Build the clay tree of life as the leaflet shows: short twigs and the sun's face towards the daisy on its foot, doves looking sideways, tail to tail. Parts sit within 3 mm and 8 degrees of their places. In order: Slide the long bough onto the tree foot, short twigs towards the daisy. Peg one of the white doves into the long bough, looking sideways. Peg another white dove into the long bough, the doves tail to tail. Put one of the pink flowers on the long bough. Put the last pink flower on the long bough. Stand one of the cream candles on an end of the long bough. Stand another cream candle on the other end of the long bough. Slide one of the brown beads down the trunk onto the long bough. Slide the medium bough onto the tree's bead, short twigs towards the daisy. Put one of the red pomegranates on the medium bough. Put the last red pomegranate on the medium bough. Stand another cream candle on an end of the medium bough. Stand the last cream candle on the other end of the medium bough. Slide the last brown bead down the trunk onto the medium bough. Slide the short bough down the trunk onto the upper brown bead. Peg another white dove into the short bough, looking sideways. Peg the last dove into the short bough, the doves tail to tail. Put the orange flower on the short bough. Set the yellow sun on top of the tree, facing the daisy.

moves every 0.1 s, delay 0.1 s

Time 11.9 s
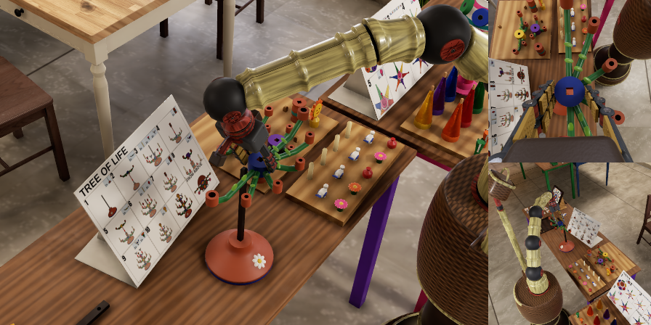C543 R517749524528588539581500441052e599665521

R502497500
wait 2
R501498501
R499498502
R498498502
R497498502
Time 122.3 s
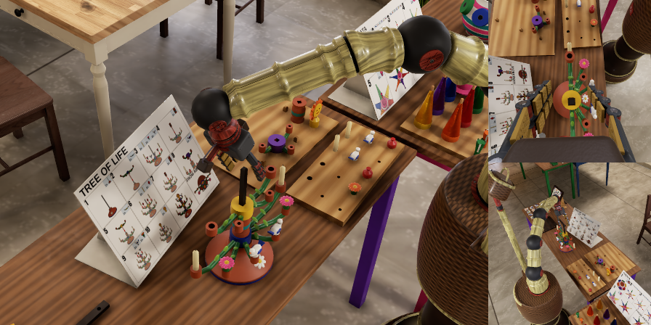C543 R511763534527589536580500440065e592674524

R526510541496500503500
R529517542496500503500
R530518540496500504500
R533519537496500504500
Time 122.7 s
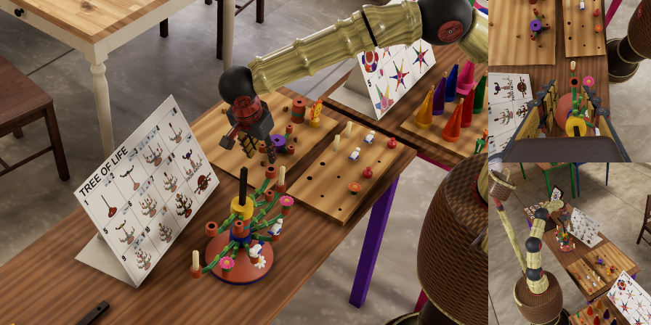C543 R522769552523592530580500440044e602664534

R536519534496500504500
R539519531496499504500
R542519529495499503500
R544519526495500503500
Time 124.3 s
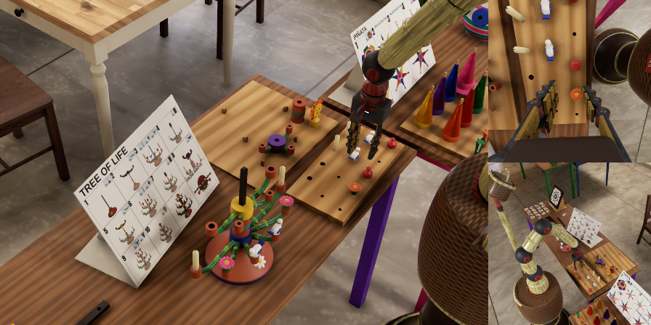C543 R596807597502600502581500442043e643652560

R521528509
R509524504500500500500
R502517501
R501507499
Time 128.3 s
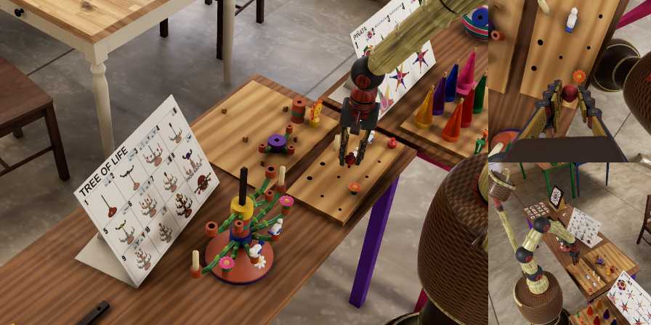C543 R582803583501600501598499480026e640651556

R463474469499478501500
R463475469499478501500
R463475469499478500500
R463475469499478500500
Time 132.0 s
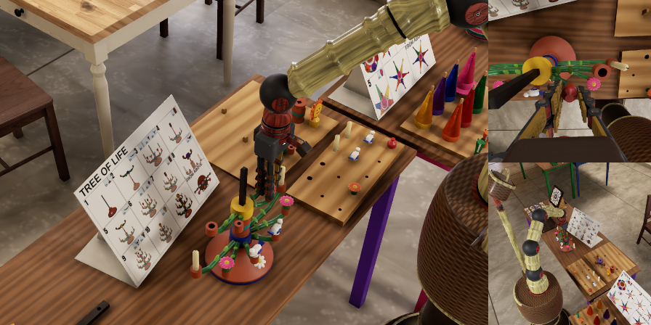C543 R526784537500600501560499580026e615657538

hold
R502499500500500500513
hold
hold
hold
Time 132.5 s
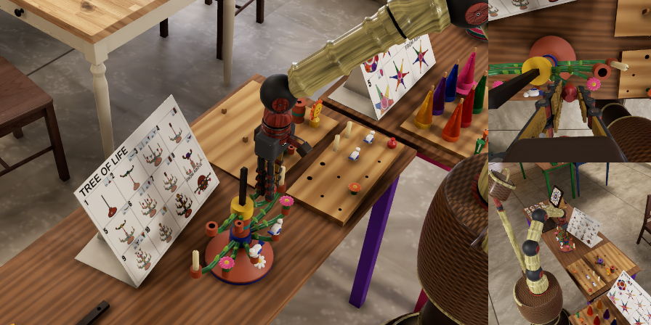C543 R526784537500600501560500580026e615657538

hold
R501498500
hold
hold
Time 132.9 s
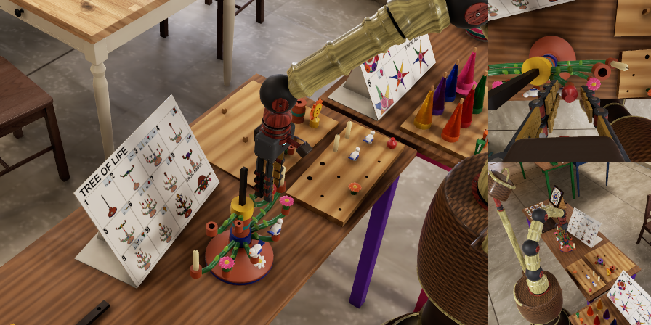C543 R526784537500600501560500580039e614657538

R502494500
R502487500
R501476500
R501464500
R504462503
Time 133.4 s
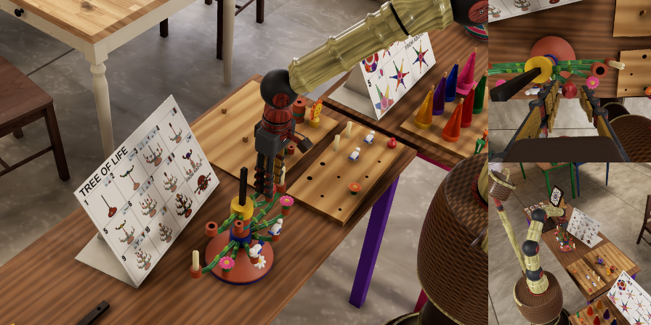C543 R526779537500600501560500580039e617655538

R510472507
R518487515500500499504
R527502525
R533511532
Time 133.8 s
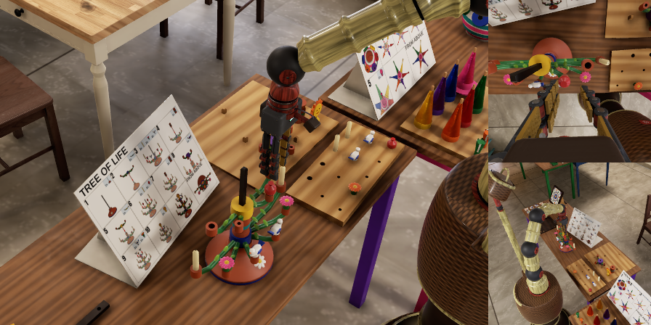C543 R530768540500600501560499580039e624650539

R537513534
R538514534500500500500
R538514534
R537515534
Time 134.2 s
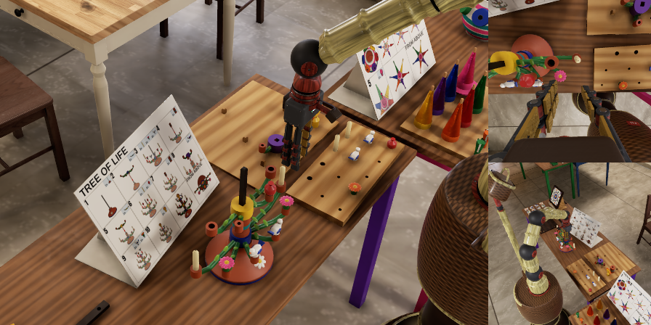C543 R545774555500600500560500580043e632647544

R537514534
R538515535
R538514535501499500500
R538514535
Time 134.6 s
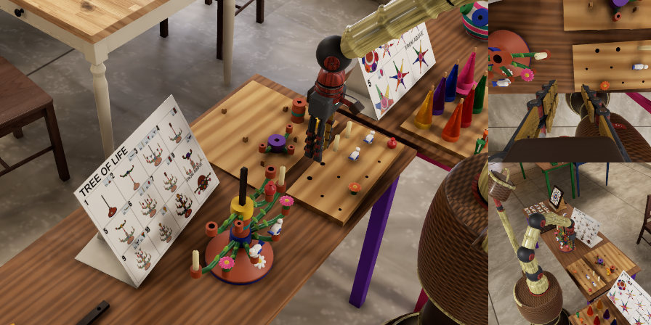C543 R561781570500600499559501580043e640646549

R537514535
R537515535
R537515535
R537514535
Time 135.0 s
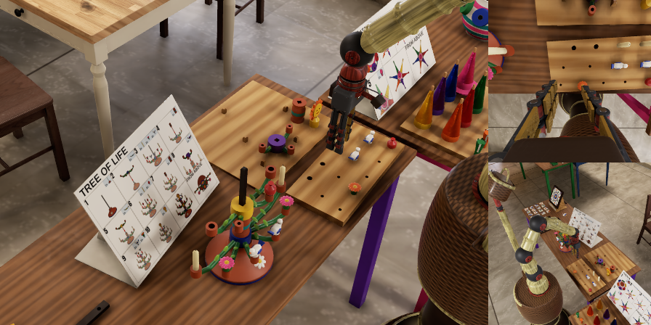C543 R577788586500600499559501581043e645646553

R538515535
R538515535501499499500
R538514535
R538514535
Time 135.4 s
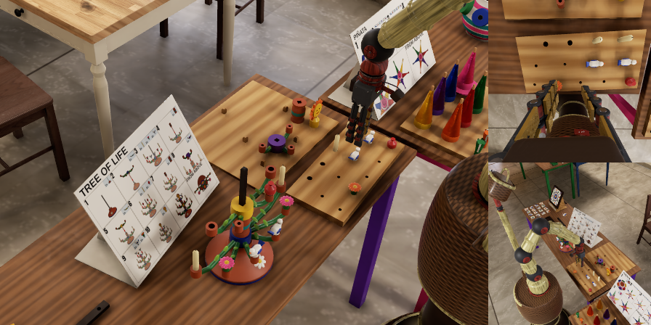C543 R592795601500600499558501581043e647648560

R538515535
R537515535
R537515535
R537515535
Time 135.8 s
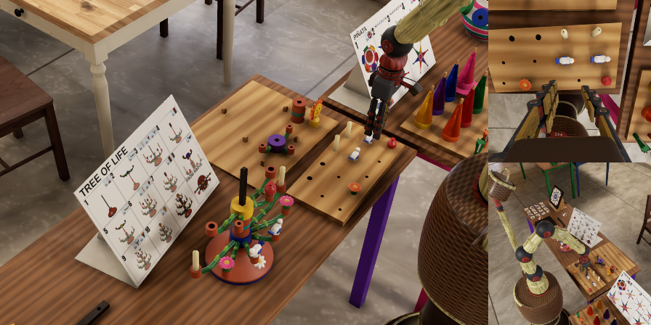C543 R608802616500600498558501582043e650650568

R537515535
R531517529
R520523519
R510525509
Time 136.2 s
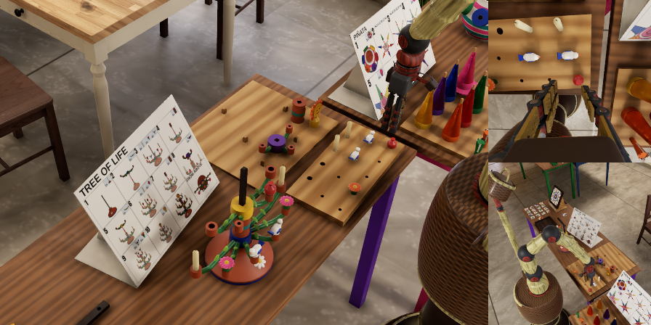C543 R623810630500600498558502582043e652655579

R504521503
R501512500
hold
R500499499
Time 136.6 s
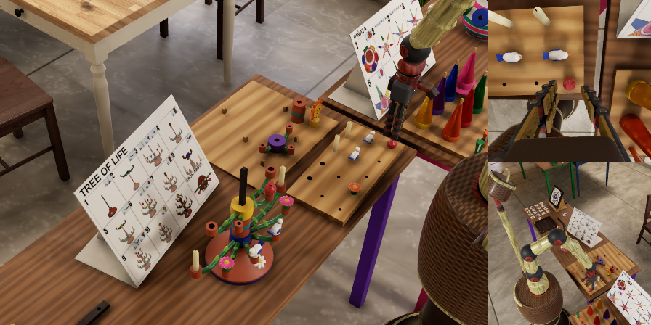C543 R626819633500600499558501582043e650660586

hold
hold
hold
hold
R500499499
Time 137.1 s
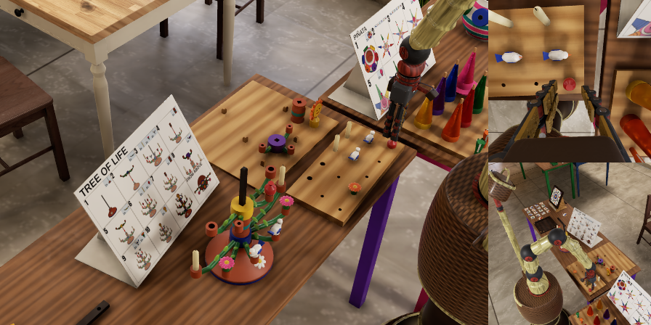C543 R626819633501600499558500582043e650660586

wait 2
R500498500
hold
R501500499
R502507499501499500500
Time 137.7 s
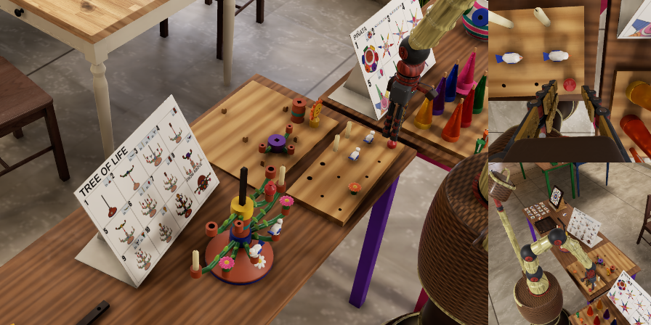C543 R625819633501600499558500582043e650660586

R502514499
R501520499
R501523499
R502519499
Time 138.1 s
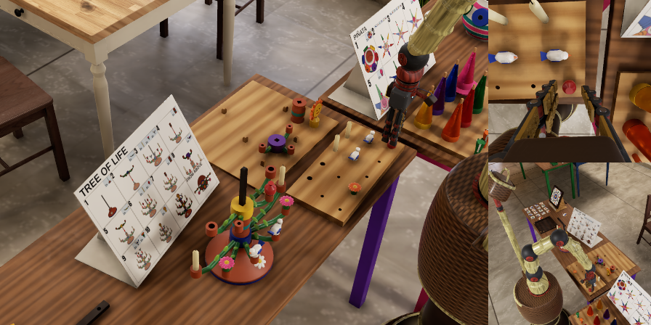C543 R626825633501600500557500582043e648664590

R502512499
R501505499
hold
hold
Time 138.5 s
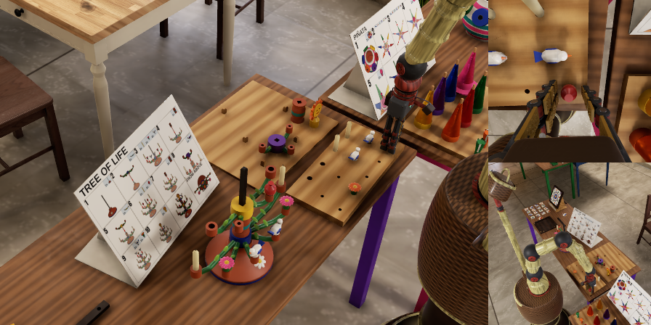C543 R626832633501600500557500582043e646668594

R500498500500500500475
hold
hold
hold
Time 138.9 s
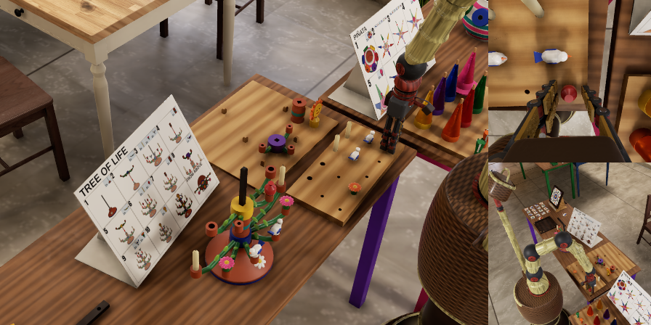C543 R626832633501600500557500582043e646668594

hold
hold
R501499499
R501499499
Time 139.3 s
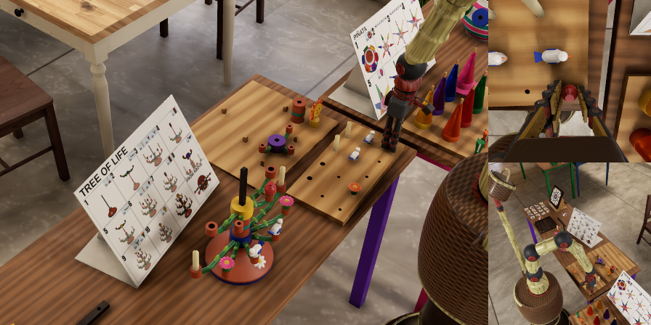C543 R626832633501600500557500582027e646668594

hold
hold
hold
hold
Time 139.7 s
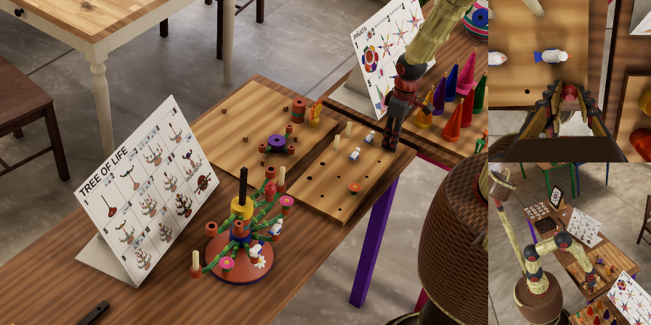C543 R626832633501600500557500582026e646668594

hold
R501492499
R501483499
R500473500
R499467498
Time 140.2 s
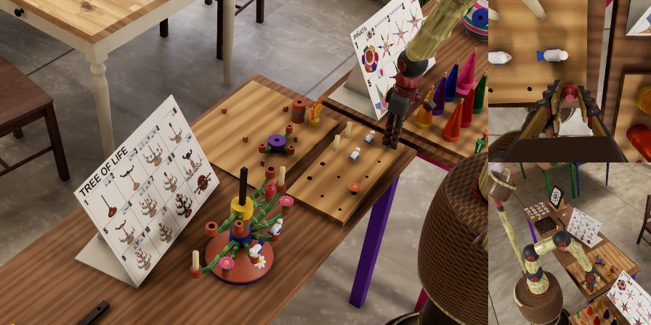C543 R626828633501600500557500582026e647666592

R493466491
R485469482500500500500
R475475471e497487472
R468481462e494490472
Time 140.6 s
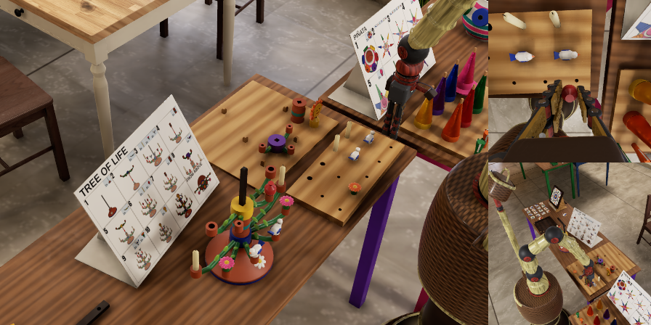C543 R621814628501600501557499582026e650657581

R465484459e492491474
R465484458e493492476
R466484459
R466484459
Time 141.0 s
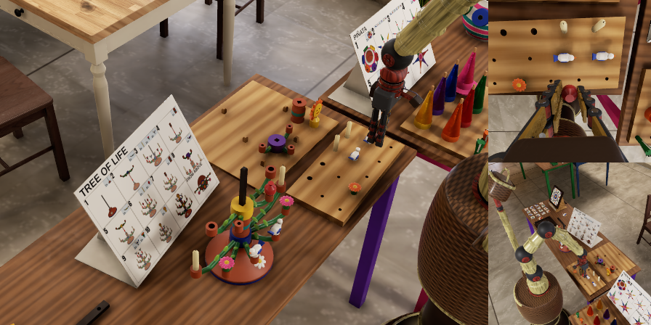C543 R606807610501600502557498582026e648652568

R466483459
R465483459499501501500
R466484459
R466484459
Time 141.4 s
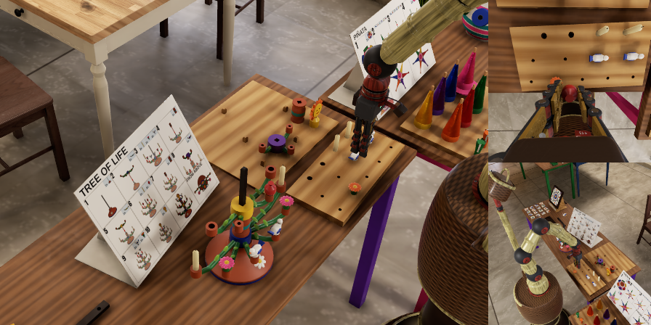C543 R591800592501600502558497581026e646649558

R466484459
R466484459
R465483459
R465483459
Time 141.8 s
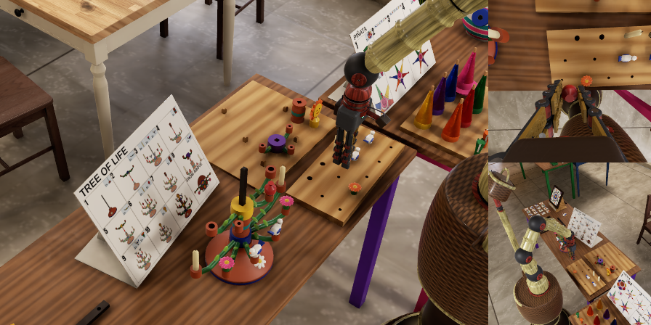C543 R576794574501600503558497581026e643648550

R466484459
R466484459
R466483459499500500500
R466483459
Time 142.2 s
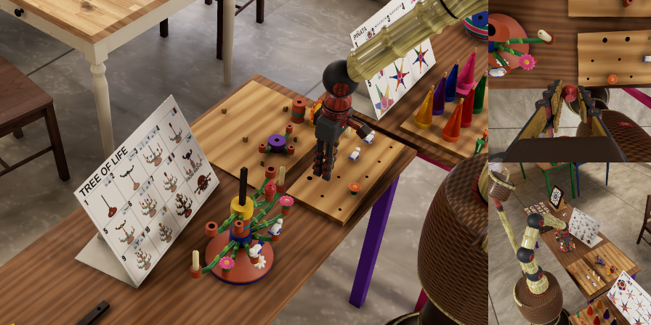C543 R561787556501600503558497581026e638648545

R465484459
R465484459
R466483459499501500500
R466483459
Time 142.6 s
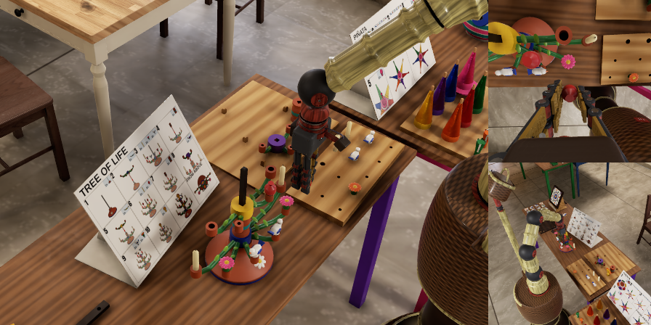C543 R545781538502600503558497581026e630649539

R465484460
R463484463
R459484468
R456484473
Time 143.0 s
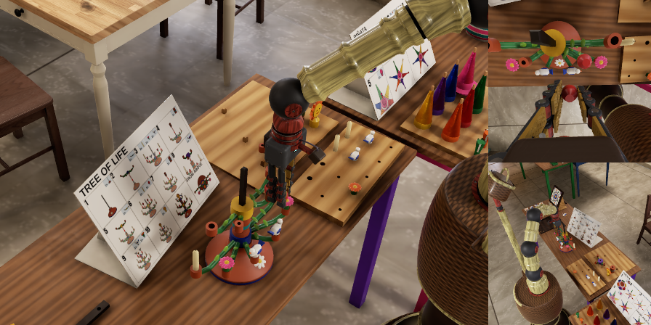C543 R529774521502600503559496581026e621653532

R456486478
R460490484
R473502490
R486514495
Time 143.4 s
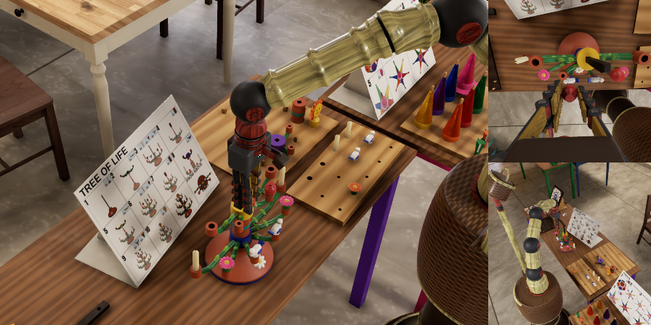C543 R510770512503600502559497581026e607661527

R496518498
R501516500
R502509500
hold
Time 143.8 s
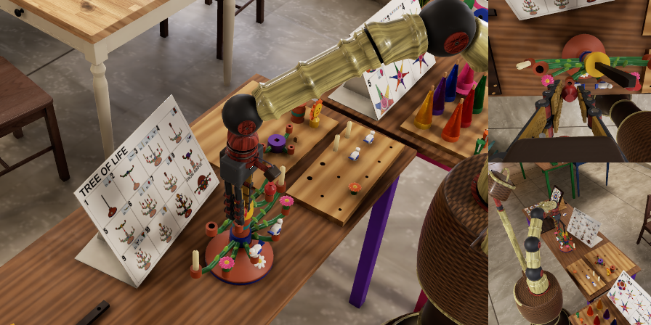C543 R508777511502600502559497581026e602665526

hold
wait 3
R503497501
hold
R503498500
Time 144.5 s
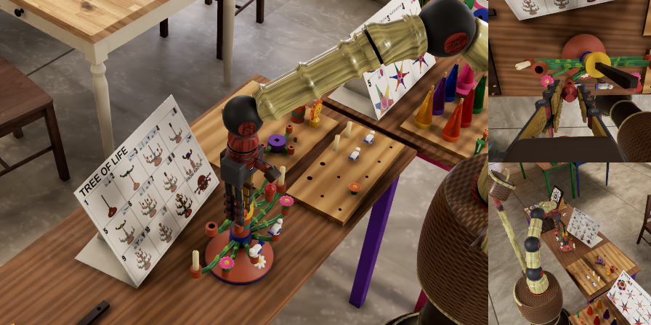C543 R508778512502600502559497581026e602665526

hold
hold
hold
R501499501
R500500502500501501500
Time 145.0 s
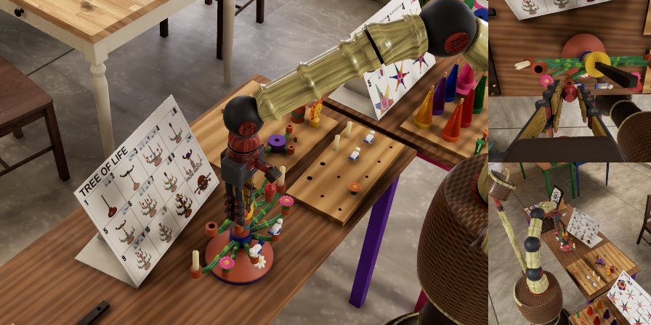C543 R508778512502600502559497581026e602665526

R500501502
R500502502
R500503501
R501504500
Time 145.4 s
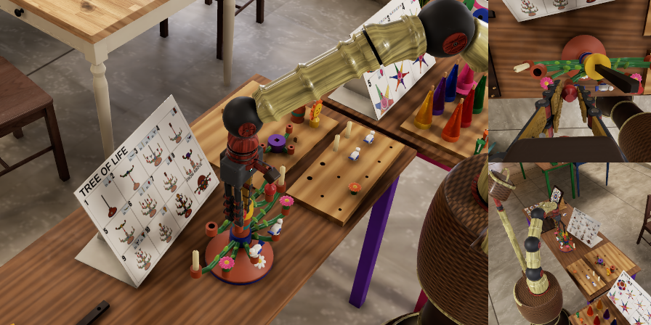C543 R507779512501600502560498580026e602666526

R502504500
R502503500
R502503500
R502503500
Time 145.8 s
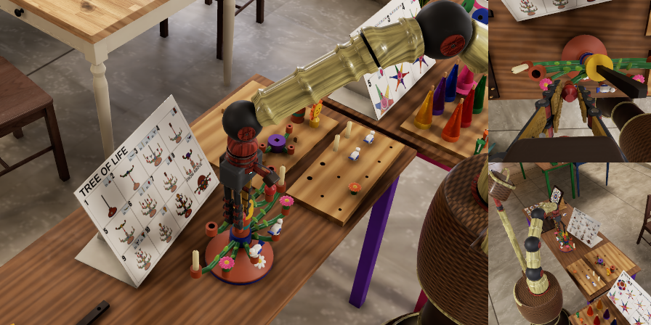C543 R507782512501600502560498580026e601667526

R502503500
R501502500
hold
hold
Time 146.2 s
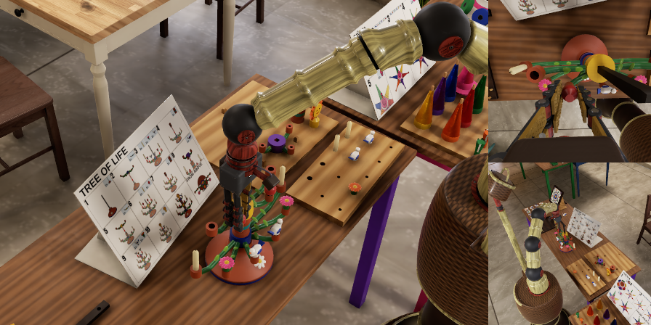C543 R507784512501600502560498580026e600668526

R502498500
hold
R502498500499500500513
hold
hold
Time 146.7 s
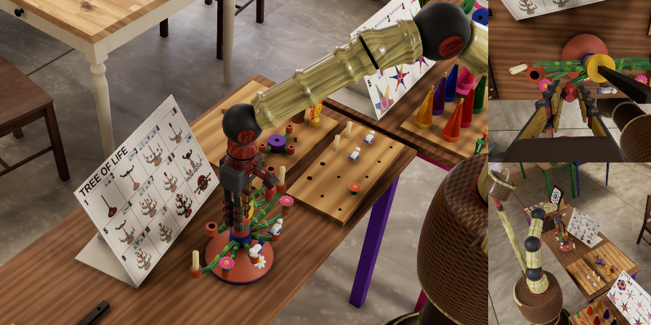C543 R507784512501600501560498580026e600668526

hold
hold
hold
hold
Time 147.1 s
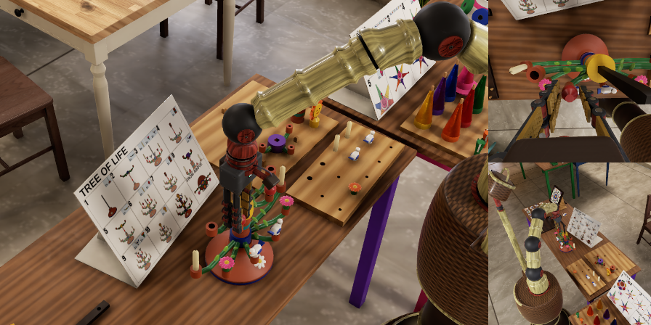C543 R507784512501600501560498580039e600668526

hold
R502497500
R502491500
R501483500
R501469500
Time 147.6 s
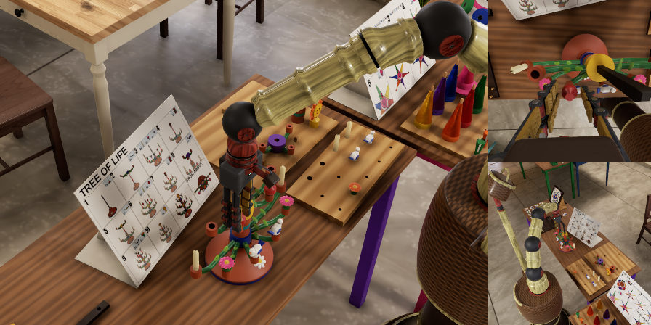C543 R507782512501600501560498580039e601667527

R503460500
R509465503
R518479509500500500492
R529494517
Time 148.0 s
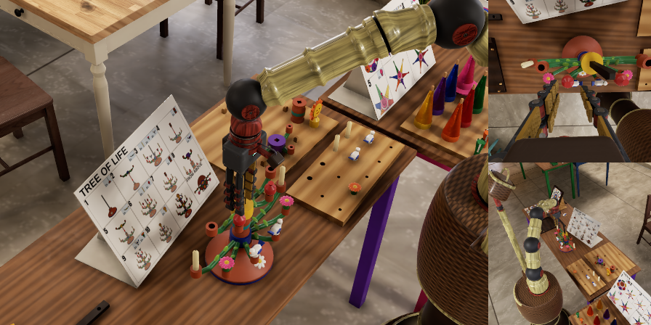C543 R510768513501600501560499580039e606662527

R538504523
R544510526
R546511526
R545512528
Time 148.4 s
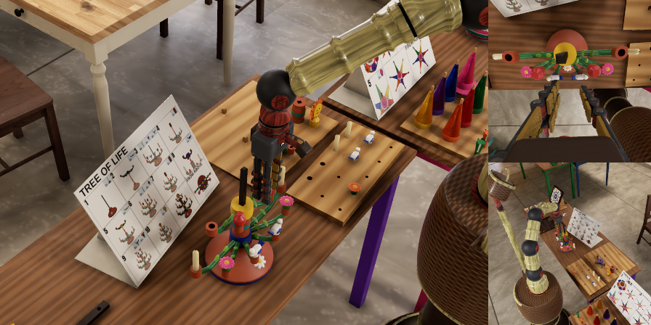C543 R526771524500600501560499580034e617654532

R542512531
R538512535
R536512538
R533513541501499500500
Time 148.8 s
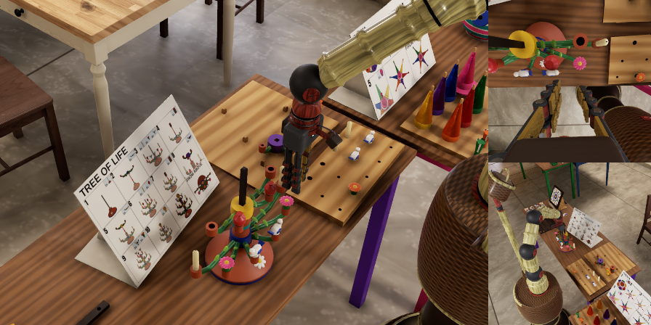C543 R543777538500600500559499580031e629649538

R529512543
R526512545
R523512546
R521513547
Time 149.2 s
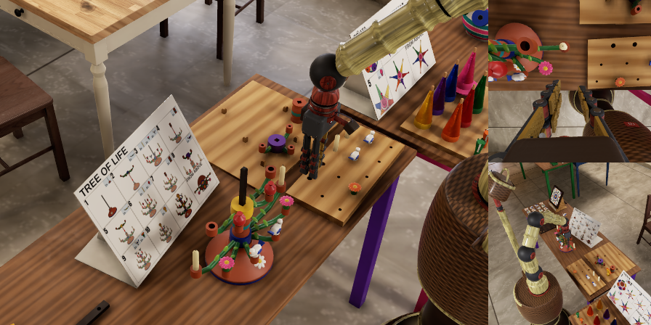C543 R555783557500600500559500581031e635648544

R520513548
R520512549
R521512549
R521513549
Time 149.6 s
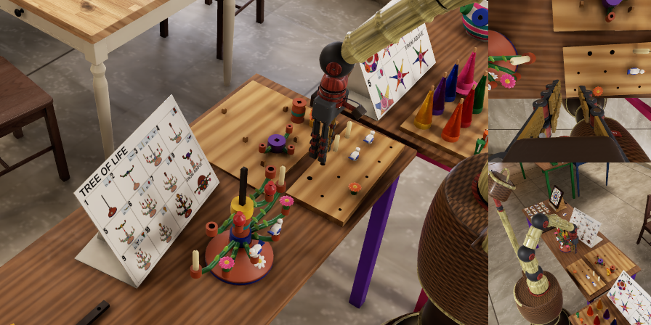C543 R563790578500600500559500581031e636649551

R520513548501499500500
R520512548
R520512549
R520513549
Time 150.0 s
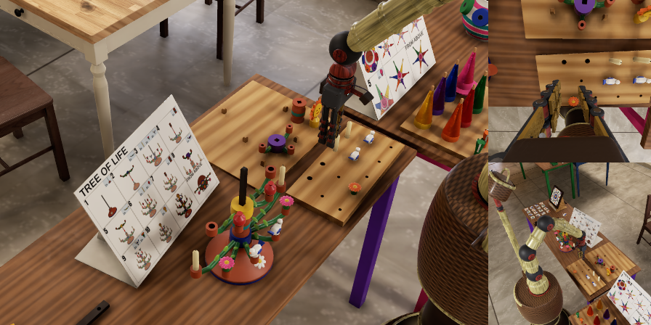C543 R572796599500600499558500581031e635651561

R520513549
R520512548
R519513545
R514519533
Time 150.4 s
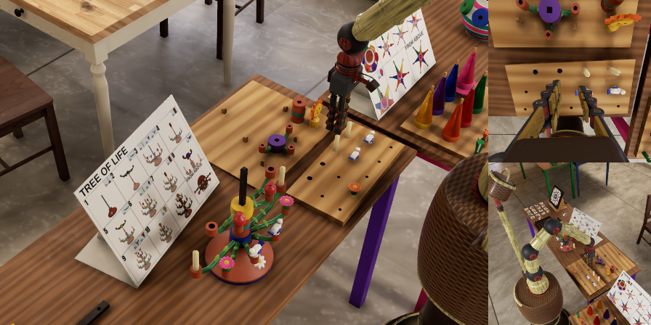C543 R580802620500600499558500581031e634656572

R508524520
R504523509
R501517503
R501508500
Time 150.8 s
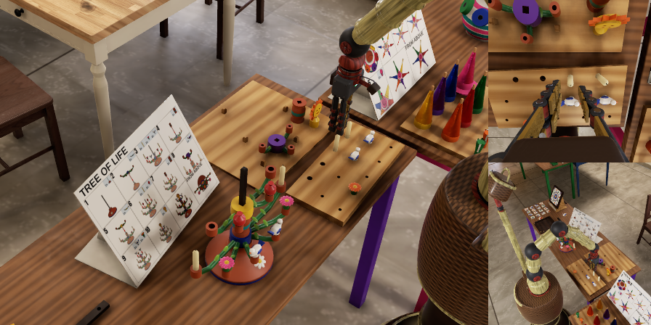C543 R583812628500600500558500581031e631662581

hold
R501498500500500500500
hold
hold
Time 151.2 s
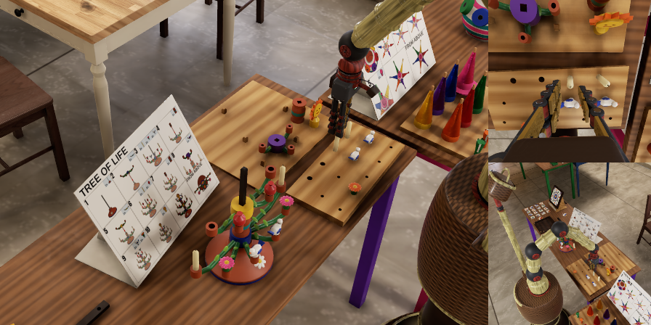C543 R583813628501600500558500582031e630663582

hold
hold
R502504500
R502510501
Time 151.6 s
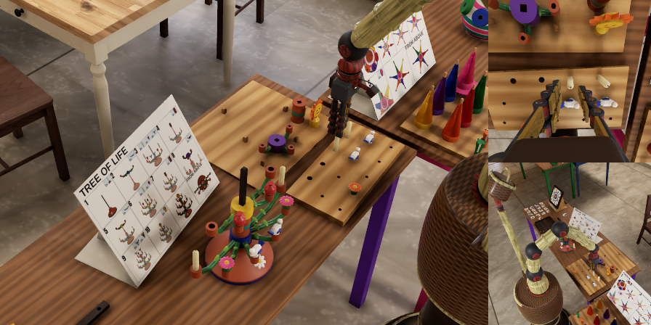C543 R583814628501600500558499582031e630663582

R502517502500499501500
R501522502
R501521501
R502518500
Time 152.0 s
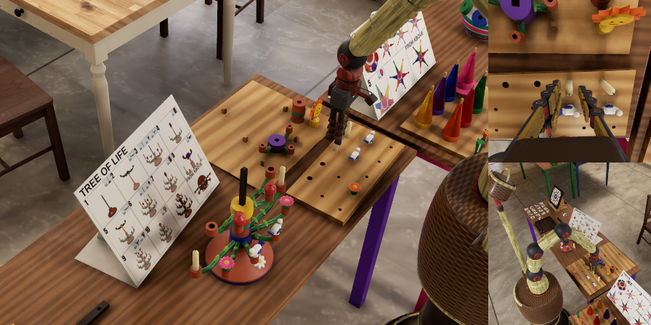C543 R583822629500600500557500582031e627667585

R502513499
R502509499
R501503500
hold
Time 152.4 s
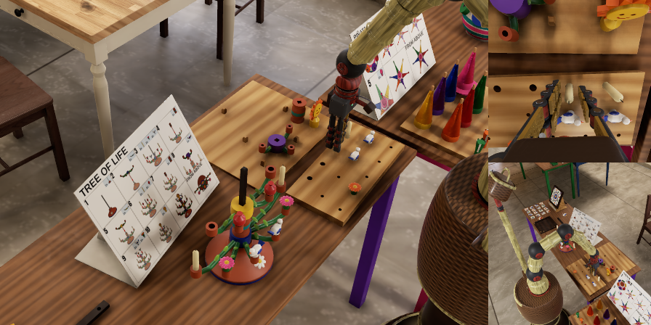C543 R583828628500600500557500582031e625672588

hold
R501498500500500500476
hold
hold
hold
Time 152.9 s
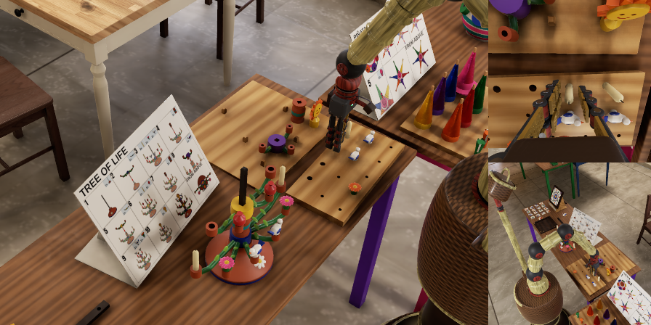C543 R583828628500600500557500582031e625672588

hold
hold
hold
hold
